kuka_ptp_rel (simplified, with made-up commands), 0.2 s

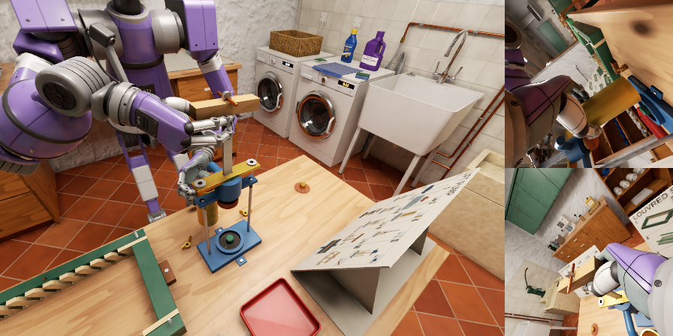R joints 71 30 -33 106 62 -56 91, 571 7 389, 4 97 -22, 97 -9 -24, 0, tips 12 39 123, 24 51 125, 6 55 125, -10 43 55. L joints 24 26 -45 112 -49 -14 -21, 477 -4 136, 100 1 0, -1 100 0, 52, tips 17 -13 125, 22 -81 126, 4 -81 125, -12 -80 121. Torso joints 474. Base. Camera 877 -166 572, -61 48 -63, 58 81 5

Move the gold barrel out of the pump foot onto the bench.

R: PTP_REL {A1 -0.10, A2 -0.02, A3 -0.04, A4 0.04, A5 -0.09, A6 0.04, A7 0.03}
L: PTP_REL {A1 -1.45, A2 -6.21, A3 -2.75, A4 -2.22, A5 -4.33, A6 -1.73, A7 -1.76}
L: GRIP(37.5)
